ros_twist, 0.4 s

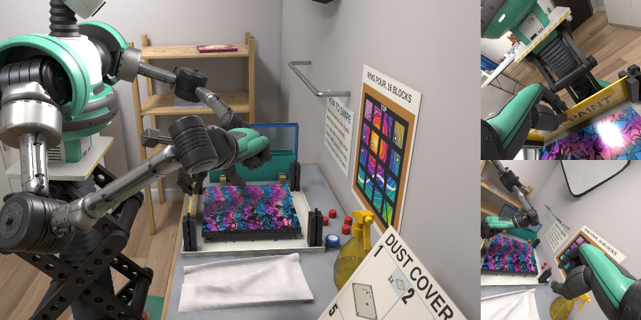R 448 -348 299, 24 41 -88, 44 76 47, 17, tips 15 24 124, 16 69 126, 7 44 74, -10 40 66, -21 39 60. L 316 -32 109, -8 -1 -100, 99 5 -8, 0, tips 15 -40 124, 24 -53 126, 6 -54 125, -10 -43 56, -22 -42 51. Base. Camera 414 -1032 613, 3 92 -39, 100 -4 -2

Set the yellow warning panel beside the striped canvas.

right_twist: {linear: {x: 0.000, y: 0.000, z: 0.000}, angular: {x: 0.00, y: 0.00, z: 0.00}}
right_gripper: {position: 0.017}
right_thumb: {thumb_x: 0.000, thumb_y: 0.000, thumb_z: 0.000}
right_index: {index_x: 0.000, index_y: 0.000, index_z: 0.000}
right_middle: {middle_x: 0.000, middle_y: 0.000, middle_z: 0.000}
right_ring: {ring_x: 0.000, ring_y: 0.000, ring_z: 0.000}
right_little: {little_x: 0.000, little_y: 0.000, little_z: 0.000}
left_twist: {linear: {x: 0.001, y: 0.000, z: -0.003}, angular: {x: 0.00, y: 0.00, z: 0.00}}
left_gripper: {position: 0.005}
left_thumb: {thumb_x: -0.003, thumb_y: 0.030, thumb_z: 0.006}
left_index: {index_x: 0.002, index_y: -0.023, index_z: 0.003}
left_middle: {middle_x: 0.001, middle_y: -0.020, middle_z: 0.004}
left_ring: {ring_x: 0.000, ring_y: 0.000, ring_z: 0.000}
left_little: {little_x: 0.000, little_y: 0.000, little_z: 0.000}
cmd_vel: {linear: {x: 0.000, y: 0.000}, angular: {z: 0.000}}
